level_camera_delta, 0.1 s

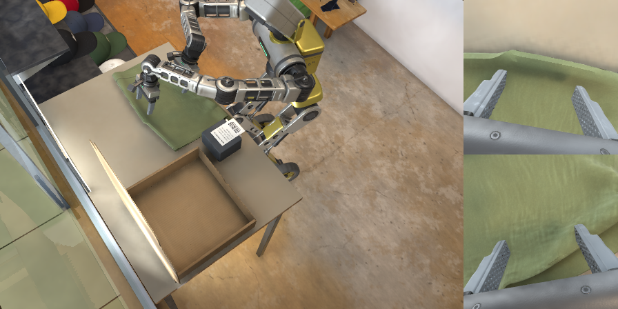R -153 1341 1056, -36 90 -26, -58 1 81, 79. L -285 1342 946, -24 96 -17, -57 1 82, 80. Base. Camera 1403, 5 88 47, 100 -5 0

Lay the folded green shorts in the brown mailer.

R501511497500499500500 L496512503500499501500 B500500500
